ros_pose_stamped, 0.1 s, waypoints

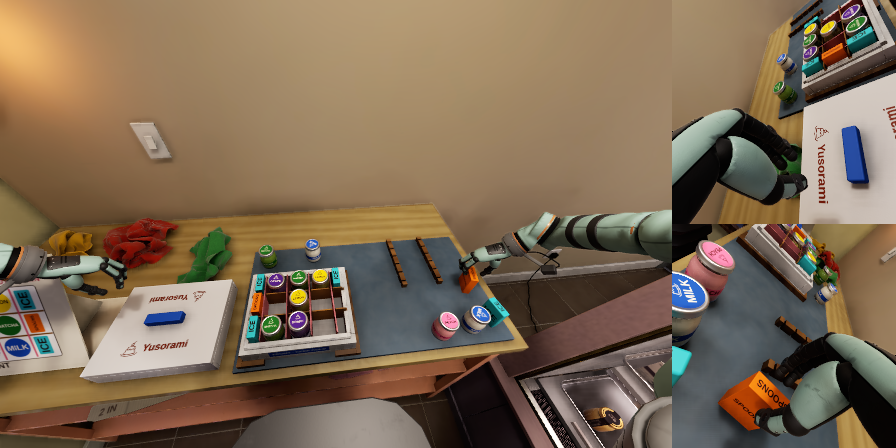R 435 -455 92, 0 0 -100, 28 96 0, 35, tips 13 15 105, 18 62 105, 4 63 106. L 411 454 204, 0 0 -100, -58 81 0, 15, tips 13 -25 104, 18 -53 106, 3 -54 105. Base. Camera 101 -9 645, 72 -8 -69, -10 -99 0
right_pose: {position: {x: 0.4350, y: -0.4549, z: 0.0920}, orientation: {x: -0.141, y: -0.990, z: -0.002, w: 0.001}}
right_gripper: {position: 0.0354}
right_thumb: {thumb_x: 0.0127, thumb_y: 0.0150, thumb_z: 0.1046}
right_index: {index_x: 0.0177, index_y: 0.0624, index_z: 0.1054}
right_middle: {middle_x: 0.0038, middle_y: 0.0634, middle_z: 0.1056}
left_pose: {position: {x: 0.4109, y: 0.4544, z: 0.2037}, orientation: {x: 0.305, y: -0.952, z: -0.001, w: 0.001}}
left_gripper: {position: 0.0154}
left_thumb: {thumb_x: 0.0131, thumb_y: -0.0255, thumb_z: 0.1042}
left_index: {index_x: 0.0177, index_y: -0.0532, index_z: 0.1058}
left_middle: {middle_x: 0.0029, middle_y: -0.0538, middle_z: 0.1048}
base: {forward: 0.0000, left: 0.0000, turn_left: 0.000}

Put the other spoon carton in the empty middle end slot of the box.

right_pose: {position: {x: 0.4349, y: -0.4552, z: 0.0859}, orientation: {x: -0.142, y: -0.990, z: 0.003, w: 0.000}}
right_gripper: {position: 0.0229}
right_thumb: {thumb_x: 0.0132, thumb_y: 0.0206, thumb_z: 0.1036}
right_index: {index_x: 0.0177, index_y: 0.0587, index_z: 0.1049}
right_middle: {middle_x: 0.0038, middle_y: 0.0613, middle_z: 0.1051}
left_pose: {position: {x: 0.4106, y: 0.4543, z: 0.2039}, orientation: {x: 0.305, y: -0.952, z: 0.000, w: 0.001}}
left_gripper: {position: 0.0162}
left_thumb: {thumb_x: 0.0132, thumb_y: -0.0247, thumb_z: 0.1040}
left_index: {index_x: 0.0176, index_y: -0.0538, index_z: 0.1056}
left_middle: {middle_x: 0.0014, middle_y: -0.0535, middle_z: 0.1051}
base: {forward: -0.0001, left: 0.0001, turn_left: 0.000}
